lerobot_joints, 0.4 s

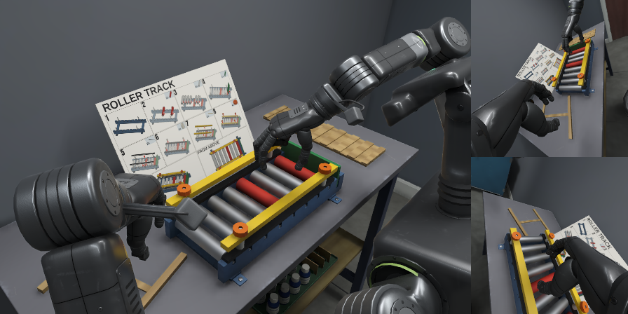R joints 148 29 -98 118 100 -54 51, 404 39 205, 7 8 -99, 70 71 10, 60, tips 15 9 124, 24 84 126, 6 85 125, -10 41 63, -21 39 59. L joints 138 86 -72 97 126 -99 -20, 360 400 282, 11 -13 -99, -63 76 -17, 38, tips 15 -20 124, 24 -73 125, 6 -73 125, -10 -40 66, -22 -39 60. Torso joints 144. Base. Camera -3 609 693, 57 -60 -56, -71 -70 2
{"right_j1.pos": 148.3, "right_j2.pos": 28.7, "right_j3.pos": -97.6, "right_j4.pos": 117.7, "right_j5.pos": 100.4, "right_j6.pos": -54.2, "right_j7.pos": 50.7, "right_grip.pos": 63, "right_thumb_x.pos": 14.8, "right_thumb_y.pos": 9.4, "right_thumb_z.pos": 124.0, "right_index_x.pos": 24.0, "right_index_y.pos": 84.3, "right_index_z.pos": 125.5, "right_middle_x.pos": 6.1, "right_middle_y.pos": 84.6, "right_middle_z.pos": 125.1, "right_ring_x.pos": -10.3, "right_ring_y.pos": 40.8, "right_ring_z.pos": 63.0, "right_little_x.pos": -21.3, "right_little_y.pos": 39.2, "right_little_z.pos": 58.5, "left_j1.pos": 138.1, "left_j2.pos": 86.4, "left_j3.pos": -71.9, "left_j4.pos": 97.4, "left_j5.pos": 126.3, "left_j6.pos": -99.2, "left_j7.pos": -19.9, "left_grip.pos": 40, "left_thumb_x.pos": 14.9, "left_thumb_y.pos": -20.0, "left_thumb_z.pos": 124.1, "left_index_x.pos": 23.9, "left_index_y.pos": -73.4, "left_index_z.pos": 125.5, "left_middle_x.pos": 6.0, "left_middle_y.pos": -73.3, "left_middle_z.pos": 125.0, "left_ring_x.pos": -10.1, "left_ring_y.pos": -40.1, "left_ring_z.pos": 65.7, "left_little_x.pos": -21.7, "left_little_y.pos": -39.4, "left_little_z.pos": 59.5, "t1.pos": 143.7, "forward.pos": 0.0, "left.pos": 0.0, "turn_left.pos": 0.0}

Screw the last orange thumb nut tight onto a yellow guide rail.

{"right_j1.pos": 146.9, "right_j2.pos": 46.9, "right_j3.pos": -94.5, "right_j4.pos": 120.0, "right_j5.pos": 108.3, "right_j6.pos": -57.5, "right_j7.pos": 30.9, "right_grip.pos": 62, "right_thumb_x.pos": 14.9, "right_thumb_y.pos": 8.9, "right_thumb_z.pos": 123.8, "right_index_x.pos": 23.9, "right_index_y.pos": 84.7, "right_index_z.pos": 125.4, "right_middle_x.pos": 6.1, "right_middle_y.pos": 84.7, "right_middle_z.pos": 125.0, "right_ring_x.pos": -10.3, "right_ring_y.pos": 40.8, "right_ring_z.pos": 65.0, "right_little_x.pos": -20.7, "right_little_y.pos": 39.2, "right_little_z.pos": 58.7, "left_j1.pos": 138.1, "left_j2.pos": 86.4, "left_j3.pos": -72.0, "left_j4.pos": 97.3, "left_j5.pos": 126.3, "left_j6.pos": -99.2, "left_j7.pos": -20.1, "left_grip.pos": 40, "left_thumb_x.pos": 15.5, "left_thumb_y.pos": -19.7, "left_thumb_z.pos": 124.1, "left_index_x.pos": 23.9, "left_index_y.pos": -73.4, "left_index_z.pos": 125.5, "left_middle_x.pos": 6.3, "left_middle_y.pos": -72.7, "left_middle_z.pos": 125.0, "left_ring_x.pos": -10.2, "left_ring_y.pos": -40.1, "left_ring_z.pos": 65.8, "left_little_x.pos": -21.4, "left_little_y.pos": -39.5, "left_little_z.pos": 59.5, "t1.pos": 143.5, "forward.pos": 0.0, "left.pos": 0.0, "turn_left.pos": 0.0}
